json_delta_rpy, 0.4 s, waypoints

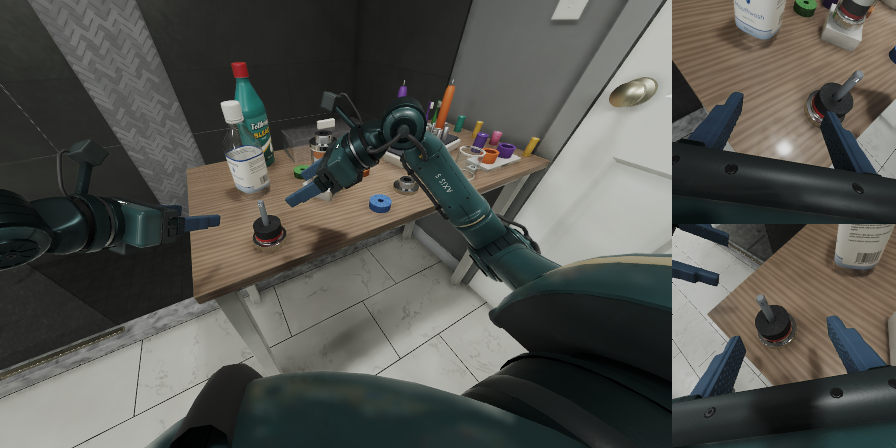R 474 -113 137, 43 68 -60, 84 -54 -1, 84. L 492 87 113, 61 -56 -56, -67 -74 2, 80. Base. Head -23 42. Camera 107 -32 371, 69 -29 -67, -38 -92 0

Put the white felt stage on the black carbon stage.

{"right": {"position": {"x": -0.8, "y": -156.3, "z": 11.4}, "rotation": {"roll": 0.3, "pitch": -0.1, "yaw": -13.9}}, "left": {"position": {"x": 0.0, "y": 0.0, "z": 0.1}}, "base": {"forward": 0.0, "left": -0.1, "turn_left": 0.0}}
